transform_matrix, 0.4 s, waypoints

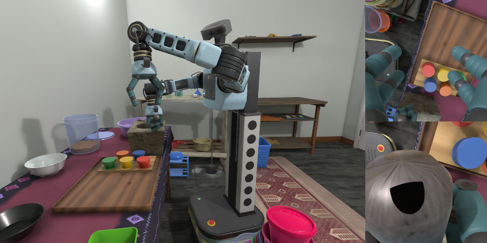R 444 108 846, 0 18 -98, 100 9 1, 0, tips 19 12 115, 19 -17 84, -19 -21 82, -19 9 108. L 486 382 1032, -2 15 -99, 100 10 0, 59, tips 18 38 131, 19 -37 131, -19 -38 131, -19 38 131. Base. Camera 505 1029 1106, -21 -95 -22, -97 22 -2
right matrix: -0.086 0.996 -0.003 0.444 0.980 0.085 0.180 0.108 0.180 0.013 -0.984 0.846; gripper: 0.000; thumb: 0.019 0.012 0.115; index: 0.019 -0.017 0.084; middle: -0.019 -0.021 0.082; ring: -0.019 0.009 0.108
left matrix: -0.098 0.995 -0.017 0.486 0.983 0.099 0.154 0.382 0.155 -0.002 -0.988 1.032; gripper: 0.059; thumb: 0.018 0.038 0.131; index: 0.019 -0.037 0.131; middle: -0.019 -0.038 0.131; ring: -0.019 0.038 0.131
base: 0.000 0.000 0.000

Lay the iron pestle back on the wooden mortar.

right matrix: -0.200 0.979 0.024 0.433 0.972 0.202 -0.118 0.107 -0.120 0.000 -0.993 0.824; thumb: 0.019 0.025 0.104; index: 0.019 -0.021 0.085; middle: -0.019 -0.026 0.081; ring: -0.019 0.020 0.096
left matrix: -0.098 0.995 -0.016 0.485 0.983 0.099 0.155 0.383 0.156 -0.001 -0.988 1.033
